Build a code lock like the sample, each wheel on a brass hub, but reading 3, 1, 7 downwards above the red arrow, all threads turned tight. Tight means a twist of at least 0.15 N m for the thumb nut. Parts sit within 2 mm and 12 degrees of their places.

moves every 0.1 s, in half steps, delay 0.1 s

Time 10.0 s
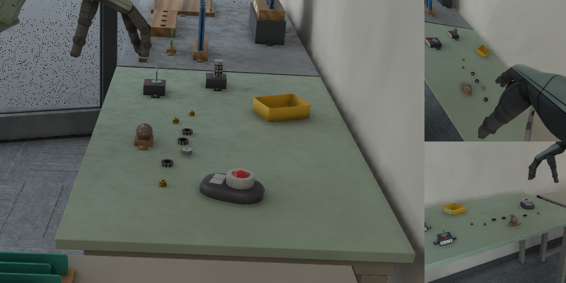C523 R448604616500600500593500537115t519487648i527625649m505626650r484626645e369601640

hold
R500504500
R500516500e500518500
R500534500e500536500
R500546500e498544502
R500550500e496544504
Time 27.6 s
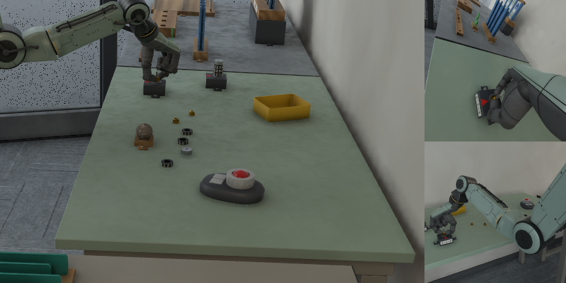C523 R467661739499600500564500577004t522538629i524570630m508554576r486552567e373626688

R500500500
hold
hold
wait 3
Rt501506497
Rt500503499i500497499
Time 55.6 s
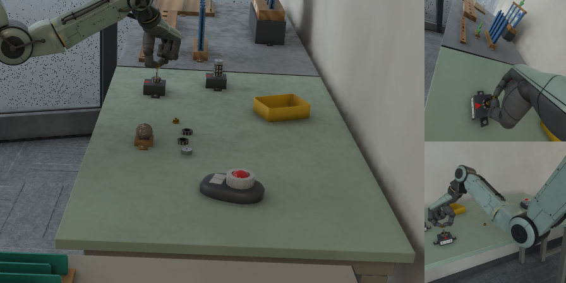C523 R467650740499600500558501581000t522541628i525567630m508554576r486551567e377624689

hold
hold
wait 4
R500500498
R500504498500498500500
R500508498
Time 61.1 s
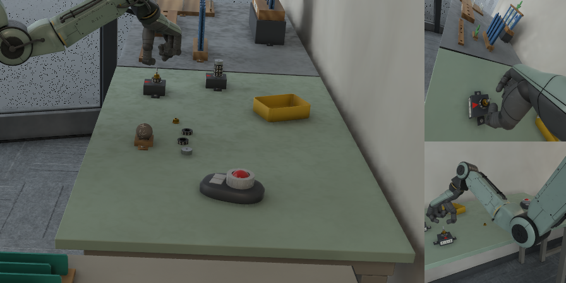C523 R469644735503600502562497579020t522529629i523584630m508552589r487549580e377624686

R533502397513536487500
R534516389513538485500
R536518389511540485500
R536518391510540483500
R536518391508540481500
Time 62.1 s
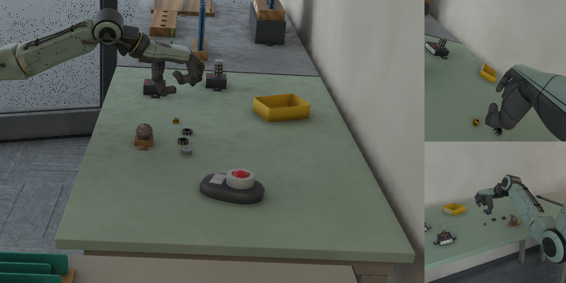C523 R490648676538592507591461516020t522529629i523584630m508552589r487549580e359634670

R530526408500536480500
R521536440499524488500
R511544471497512494500
R505530490
R500512498498502498500
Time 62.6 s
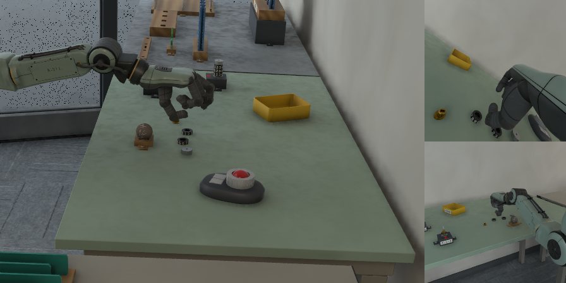C523 R496656659550587498587450496020t522529629i523584630m508552589r487549580e357634669

hold
hold
hold
R500504502501488512500
R498506504500474524500
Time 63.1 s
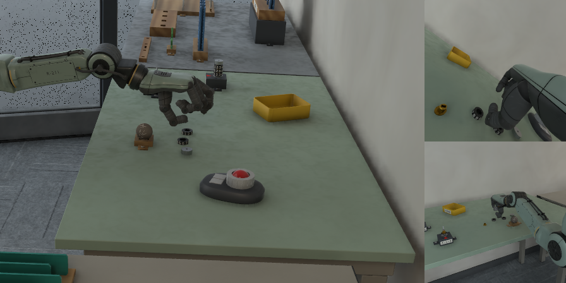C523 R496657658550586497586449495020t522529629i523584630m508552589r487549580e356634669

R497508508497460532500
R495510512495452538500
R495510514488444543500
R495512516484440547500
R495520516485452537500
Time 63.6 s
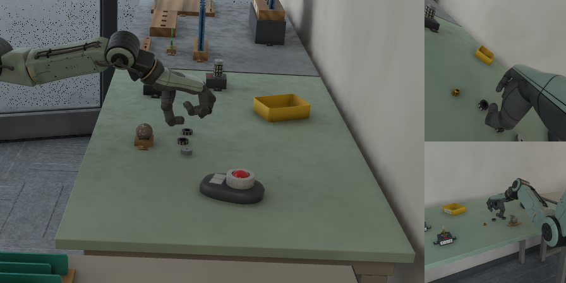C523 R493661661521598505592479532020t522529629i523584630m508552589r487549580e373627662

R495534510490470523500
R495536506495484512500
R500522502
R500510500
R500502500
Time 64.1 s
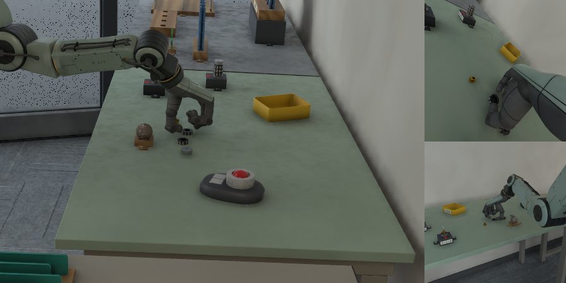C523 R492668663500600500583500557020t522529629i523584630m508552589r487549580e386619660

hold
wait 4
Rt500502500i500498500
Rt500505500i500495500
R502500500
Ri501495500
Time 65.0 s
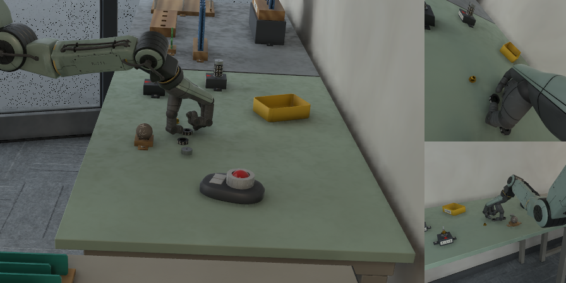C523 R492669663500600500583500556014t522533629i523580631m508552589r487549580e386619660

Ri501495500
Rt500501500i501495500
Rt500502500i500495500
Rt500499500i500499500
Rt500502499i500498499m500500499r500500499
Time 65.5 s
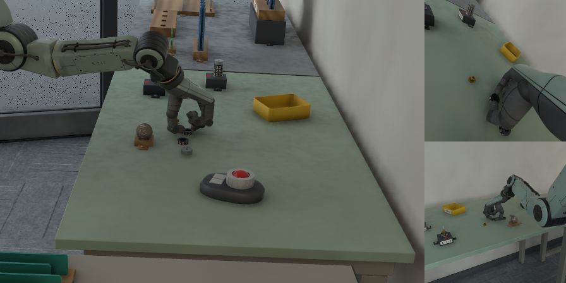C523 R492668663501600500583500556010t522534629i524575631m508552589r487549580e386619660

Rt501503498i501498498m500500496r500500496
Rt501504498i501496498
Rm500500496r500500496
Rt500504498i501494498m500500496r500500497
Rm500500496r500500497
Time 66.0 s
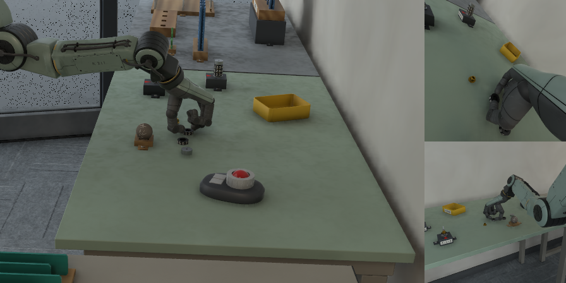C523 R492669663501600500583500556009t523535629i524575630m508552584r487549575e386619660

Rt500502499i500496499m500500496r500501497
Rm500501498
Rr500501499
hold
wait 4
R500492500
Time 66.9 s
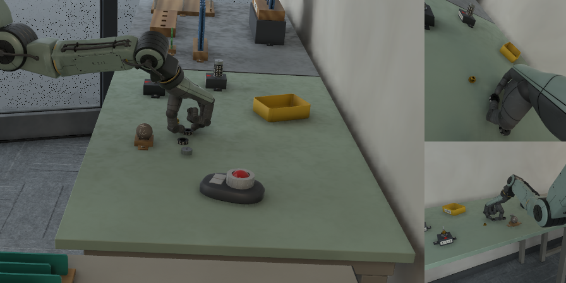C523 R492668663501600500583500556010t523535629i524575631m508553580r487550571e386619660

R500478502
R497450510500504500500
R492430523500510500500
R481440555500526500500t499502499m500500501
R470460586500540502500t499503499i501495498m501500500
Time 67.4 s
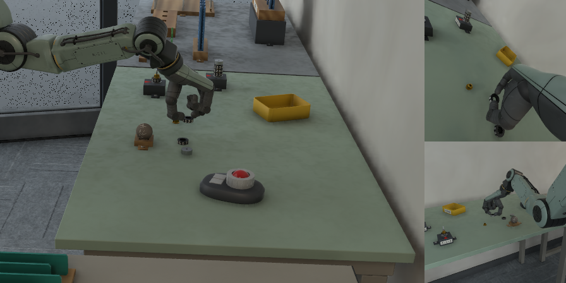C523 R491659666501600500585499553010t523535629i524575631m508553580r487550571e385619661

R463472603500546502500t499504498m500500498r500501498
R462476609500548500500t500505498i501494497m500500497
R462480609500548500500i501493497m500500497r500501497
R462478609500548502500
R462478611500550502500m500501498
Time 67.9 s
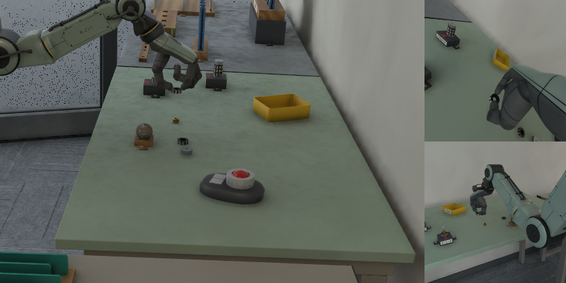C523 R482650693501600500599499513010t522535629i524575631m508553578r487551569e374627677

R462478613500552500500t501506497
R462478615500552500500
R462476615500552502500
R464488607500548502500
R469502598500544502500
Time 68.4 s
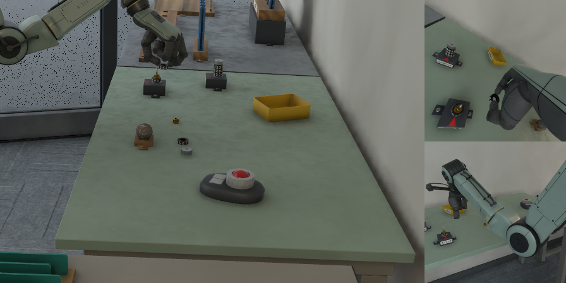C523 R471644724500600500593500464010t522535629i524575631m508554576r487551568e372625696

R478514568500530502500
R489520529500512500500
R498518504
hold
Rt500504498i501495498
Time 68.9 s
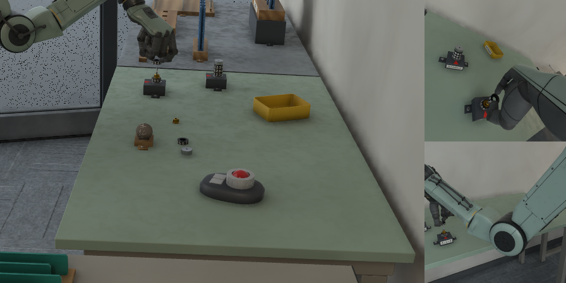C523 R466647739500600499582499443010t522535629i524575631m508554576r487551568e373621707

Rt500502499i501497499m500499502r500500501
R500502500m500499503r500499502
Rm500499503r500499503
Rm500500503
hold
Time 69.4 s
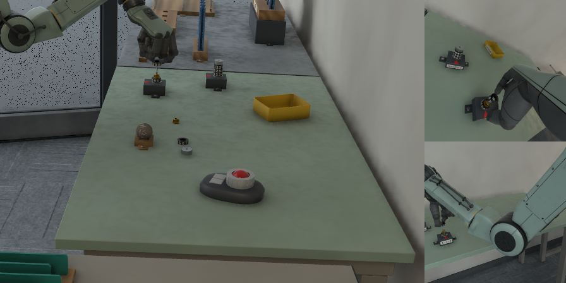C523 R466647739500600500583500444010t522535629i524574631m508553578r487550570e373621706

hold
R500500500500502500500
R500502496500504500500
R501506494500504500500
R500510496
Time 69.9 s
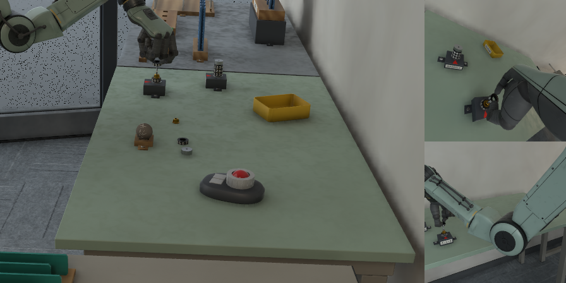C523 R466648738500600500581500442010t522535629i524574631m508553580r487550571e373621706

R500510498
R500510500
R500510500
R500510500
R500510500
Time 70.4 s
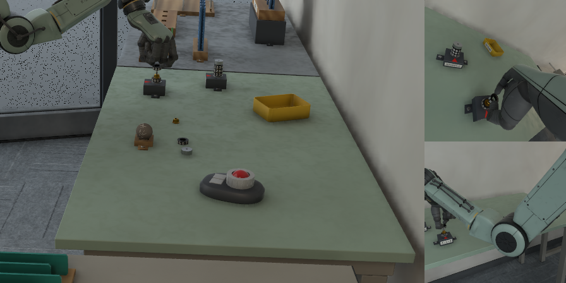C523 R466650738500600500581500442010t522535629i524574631m508553580r487550571e372622706

R500510500
R500510500
R500510500
R500510500
R500510500
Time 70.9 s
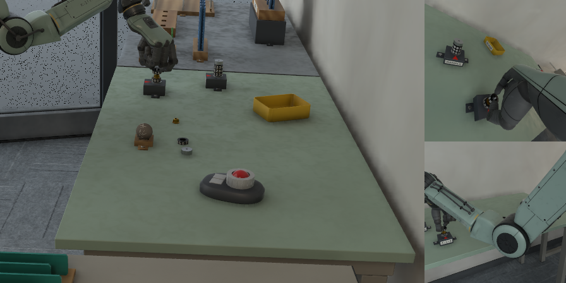C523 R466653738500600500581500442010t522535629i524574631m508553580r487550571e372622705

R500510500
R500510500
R500510500t500503498i500496498r500500501
R500510500
R500510500
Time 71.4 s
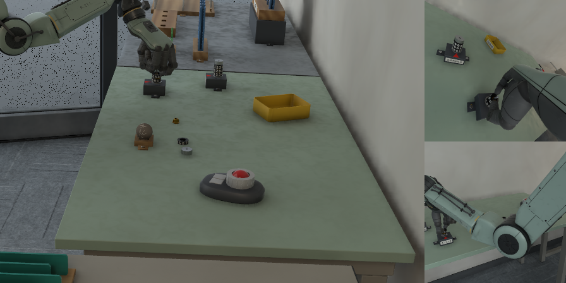C523 R466656738500600500581500442009t522535629i524574631m508553580r487550572e371623705

hold
hold
Rt501504499i501496499r500500499
Rt501505498i501495499m500500498r500500498
Rt500503499i500497499m500500499r500500499
Rt500500499i500500499m500500501r500500501
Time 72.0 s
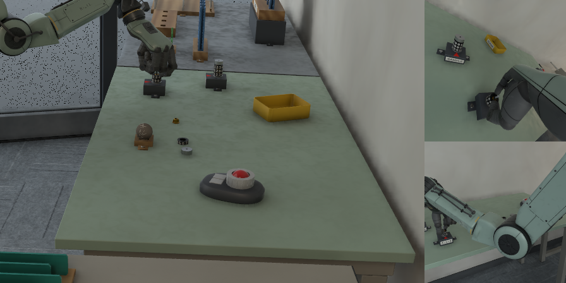C523 R466657738500600500581500442009t522535629i524574631m508553579r487550570e371623705

Rt500499500i500501500m500500501
hold
Rt500499500i500502500
Rt500498500i500502500
Rt500495501i500504500
Rt500496500
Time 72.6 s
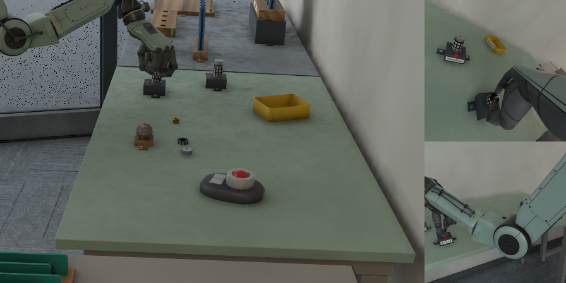C523 R466657738500600500581500442014t522532629i524577630m508553580r487550572e371623705

Rt500499500i499503500m500499504r500499504
Rt500502499i499502500m500499506r500498506
Rm500500507r500499506
Rm500500505
Rr500500502
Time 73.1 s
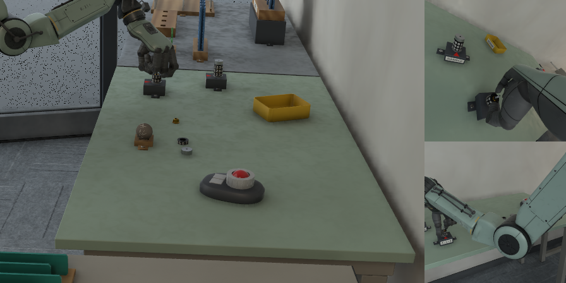C523 R466657738500600500581500442015t522532628i523580630m508553587r487549578e371623705

hold
Rm500500501
R500496498t500503500i500498500
R500488498t500502499i500498499m499500500
R500468500t501500500i500499500m500500501
R500440500t500499500m500500501
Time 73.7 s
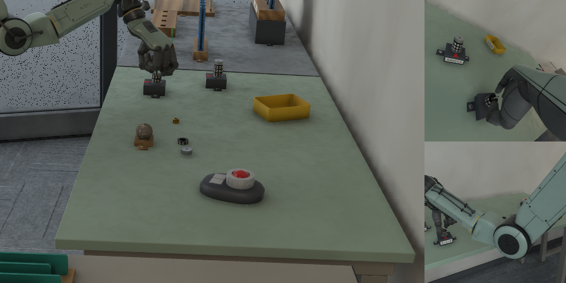C523 R466654738500600500581500442013t522534628i523579630m508552589r487549579e372623705

R508430483498494498500t500502500i500498500m500500499r500500499
R521446448493482489500t500500501i500500501m500501500r500500501
R530474414489474483500t500502500i500498500m500500499r500500499
R535502397488468479500t500501500i500501500m500500501r500500501
R538518391488466475500i500500499
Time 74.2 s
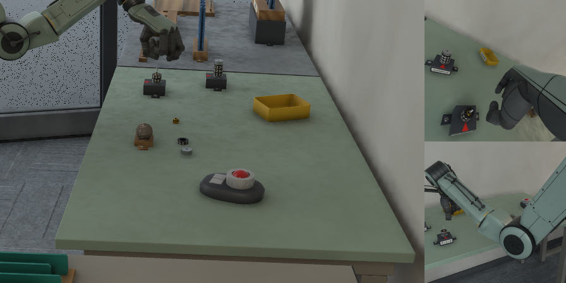C523 R472642724510599495589489455011t522535629i523578631m508552589r487549579e371625700

R538524389490464473500
R538524389492464473500t500499500
R536522389494466471500
R533522397496468474500
R530522410498472476500
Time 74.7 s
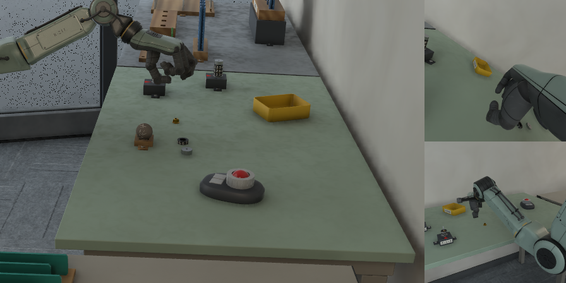C523 R483648694535594495593465488012t522534628i523578630m508552590r487549580e357634681

R527522422500476478500
R522528434501482484500
R514540455501488488500
R506540478
R501524492
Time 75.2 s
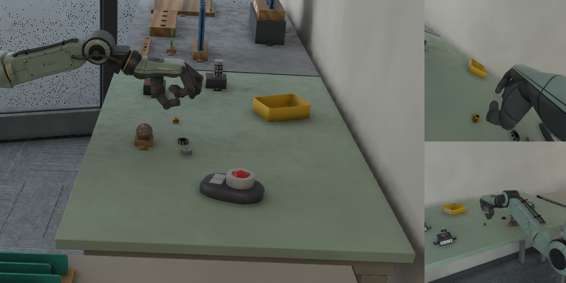C523 R489656677549587502587451504012t522534628i523578630m508552590r487549580e351636673

hold
hold
hold
hold
R500504502499484506500
R498506502497466514500
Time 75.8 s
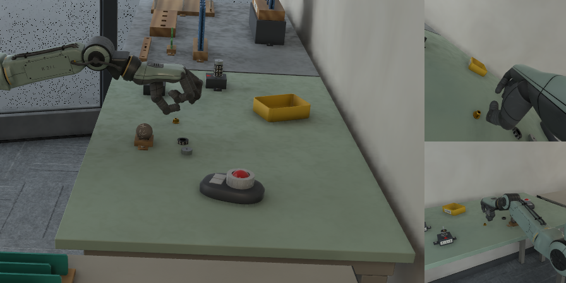C523 R489658677548587503587452506012t522534628i523578630m508552590r487549580e350636672

R498504502496454520500
R497504506494446524500
R495506508490438525500
R495506510486432527500
R495506510481426528500
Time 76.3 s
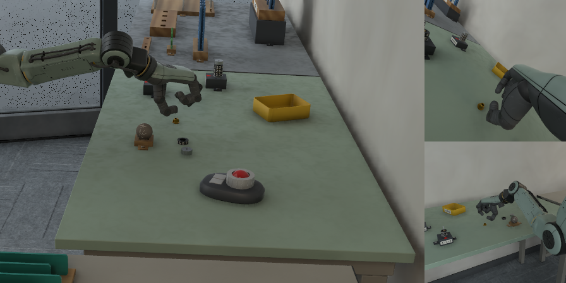C523 R487660679526596514581471551012t522534628i523578630m508552590r487549580e365631667

R493506511476422526500
R493510513474424522500
R493528511479442514500
R495540508487464509500
R496534504493484505500
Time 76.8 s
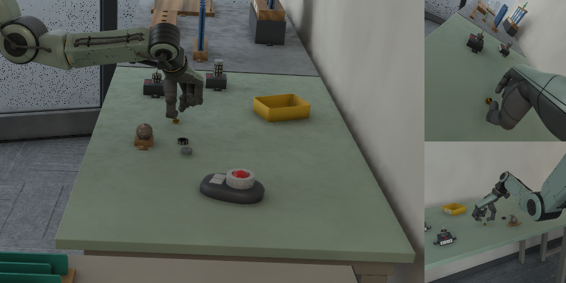C523 R485666682502600501537498593012t522534628i523578630m508552590r487549580e391615663

R498516500
R500506500
R500502500
hold
hold
R500500500
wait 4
R498502500
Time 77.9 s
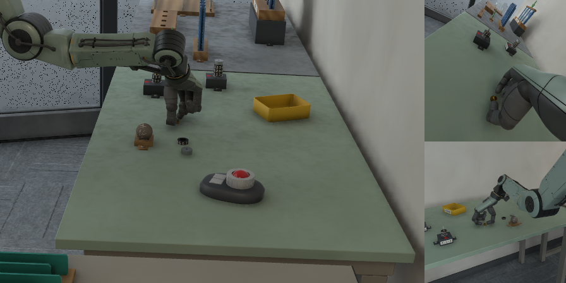C523 R484669682500600500533500594012t522534628i523578630m508552590r487549580e394613663

R498504500
R500506500
R500506500
R500508500i500500501
hold
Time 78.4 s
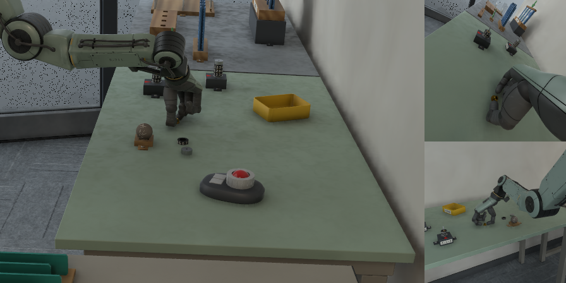C523 R484670682500600500533500594012t522534628i523578629m508552590r487549580e394613663

R500500500t500501500
Rt500503499i500498500m500500498r500500498
Rt500505499i500496499m500499496r500500496
Rt500505499
Rm500500496r500500496
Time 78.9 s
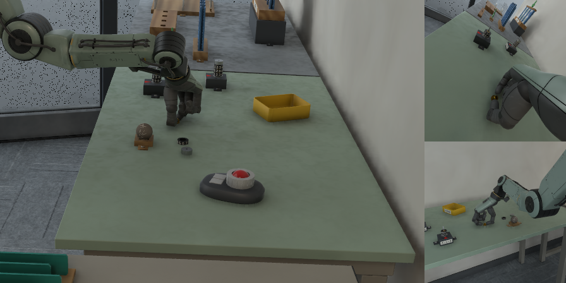C523 R484670682500600500533500594005t522539627i524574629m508552586r487549577e394613663

Ri500499500m500500496r500500497
Rt500495502i499504502m500500503r500500504
Rt500497502i500502502m500501506
Rt500502501i500498502m500501505
Ri500496501
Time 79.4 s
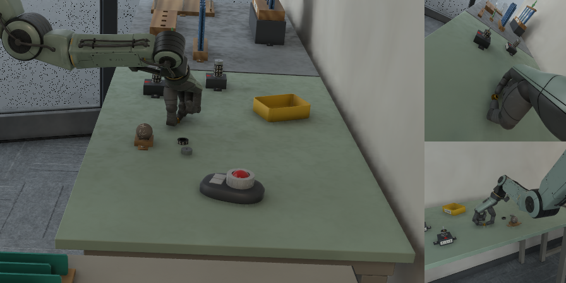C523 R484670682500600500533500594007t522538629i524575630m508552589r487549579e394613663

Rt500505500i500495501
Rt500504500i501495500
Rt500500499i500499499
Rt500502498i500497498m500500498r500500498
Rt501504497i501495497m500500496r500500496
